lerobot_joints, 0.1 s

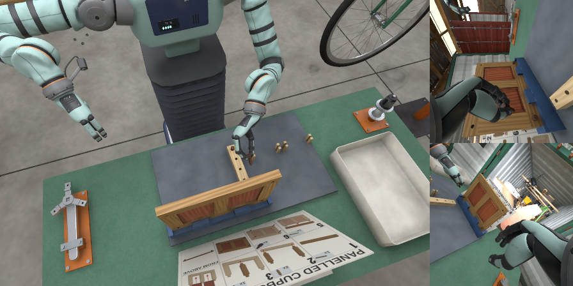R joints 9 95 9 132 96 -62 48, 416 -301 283, 19 7 -98, 92 34 20, 25, tips 12 21 104, 20 59 106, 5 58 105. L joints 31 18 -19 113 45 -72 -22, 549 73 172, 73 6 -68, -30 92 -24, 6, tips 12 -29 104, 20 -46 105, 5 -50 105. Torso joints 290. Base. Camera 814 -98 832, -44 12 -89, 29 96 -2
{"right_j1.pos": 9.3, "right_j2.pos": 94.5, "right_j3.pos": 8.9, "right_j4.pos": 131.6, "right_j5.pos": 96.1, "right_j6.pos": -62.4, "right_j7.pos": 48.2, "right_grip.pos": 31, "right_thumb_x.pos": 12.2, "right_thumb_y.pos": 20.6, "right_thumb_z.pos": 104.4, "right_index_x.pos": 20.4, "right_index_y.pos": 58.8, "right_index_z.pos": 105.6, "right_middle_x.pos": 5.3, "right_middle_y.pos": 58.2, "right_middle_z.pos": 104.9, "left_j1.pos": 31.4, "left_j2.pos": 17.7, "left_j3.pos": -19.0, "left_j4.pos": 112.7, "left_j5.pos": 44.6, "left_j6.pos": -72.3, "left_j7.pos": -22.4, "left_grip.pos": 8, "left_thumb_x.pos": 11.9, "left_thumb_y.pos": -29.4, "left_thumb_z.pos": 104.3, "left_index_x.pos": 19.8, "left_index_y.pos": -46.0, "left_index_z.pos": 105.3, "left_middle_x.pos": 4.7, "left_middle_y.pos": -50.2, "left_middle_z.pos": 105.2, "t1.pos": 290.1, "forward.pos": 0.0, "left.pos": 0.0, "turn_left.pos": 0.0}

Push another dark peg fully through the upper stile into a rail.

{"right_j1.pos": 9.4, "right_j2.pos": 94.5, "right_j3.pos": 8.7, "right_j4.pos": 131.6, "right_j5.pos": 96.0, "right_j6.pos": -62.4, "right_j7.pos": 48.2, "right_grip.pos": 32, "right_thumb_x.pos": 12.3, "right_thumb_y.pos": 19.7, "right_thumb_z.pos": 104.6, "right_index_x.pos": 20.4, "right_index_y.pos": 58.9, "right_index_z.pos": 105.6, "right_middle_x.pos": 5.3, "right_middle_y.pos": 58.3, "right_middle_z.pos": 104.8, "left_j1.pos": 30.3, "left_j2.pos": 18.4, "left_j3.pos": -19.3, "left_j4.pos": 113.3, "left_j5.pos": 39.7, "left_j6.pos": -63.4, "left_j7.pos": -29.5, "left_grip.pos": 0, "left_thumb_x.pos": 12.9, "left_thumb_y.pos": -36.4, "left_thumb_z.pos": 102.3, "left_index_x.pos": 19.7, "left_index_y.pos": -44.2, "left_index_z.pos": 104.4, "left_middle_x.pos": 5.7, "left_middle_y.pos": -45.2, "left_middle_z.pos": 103.2, "t1.pos": 290.3, "forward.pos": 0.0, "left.pos": 0.0, "turn_left.pos": 0.0}
